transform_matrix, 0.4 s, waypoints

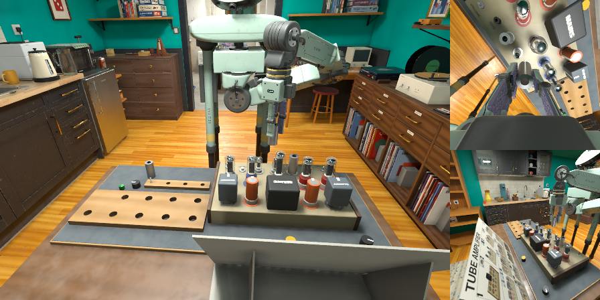R 555 99 230, 1 0 -100, 85 -53 1, 27. Base. Camera 1203 -14 514, -88 -4 -48, -4 100 -2
matrix: 0.534 0.846 0.007 0.555 0.846 -0.534 -0.004 0.099 0.001 0.008 -1.000 0.230; gripper: 0.027
base: 0.000 0.000 0.000

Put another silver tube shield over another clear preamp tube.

matrix: 0.534 0.846 -0.003 0.540 0.846 -0.534 0.001 0.119 -0.001 -0.003 -1.000 0.197; gripper: 0.000
